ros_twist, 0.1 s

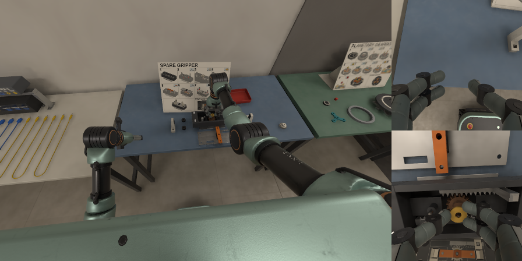R 645 -160 883, 0 0 -100, -1 100 0, 15, tips 0 -16 145, 12 15 146, -12 16 146. L 482 260 947, 48 0 -88, 0 -100 0, 31, tips 0 24 145, 12 -24 146, -12 -24 146. Base. Camera 124 -6 1530, 54 -5 -84, -10 -100 0

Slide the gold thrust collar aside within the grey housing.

right_twist: {linear: {x: 0.001, y: -0.053, z: 0.026}, angular: {x: 0.00, y: 0.00, z: 0.00}}
right_gripper: {position: 0.000}
right_thumb: {thumb_x: 0.000, thumb_y: 0.000, thumb_z: 0.000}
right_index: {index_x: 0.000, index_y: 0.000, index_z: 0.000}
right_middle: {middle_x: 0.000, middle_y: 0.000, middle_z: 0.000}
left_twist: {linear: {x: 0.000, y: 0.000, z: 0.000}, angular: {x: 0.00, y: 0.00, z: 0.00}}
left_gripper: {position: 0.031}
left_thumb: {thumb_x: 0.000, thumb_y: 0.000, thumb_z: 0.000}
left_index: {index_x: 0.000, index_y: 0.000, index_z: 0.000}
left_middle: {middle_x: 0.000, middle_y: 0.000, middle_z: 0.000}
cmd_vel: {linear: {x: 0.000, y: 0.000}, angular: {z: 0.00}}
